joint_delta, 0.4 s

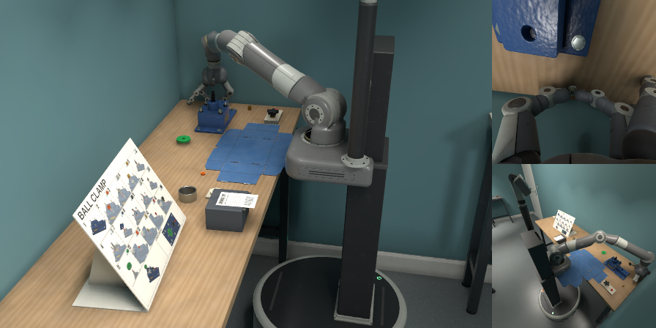R joints 24 65 -44 54 15 79 -89, 596 -536 16, 2 -14 -99, 99 12 0, 8, tips 0 -19 158, 30 118 163, 0 12 160, -30 117 164. Torso joints 667. Base. Camera -110 1823 953, 21 -87 -45, -97 -23 -1

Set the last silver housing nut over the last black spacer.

R440438445575492532554492t500503498i500490507m500497498r500497502 B500500500
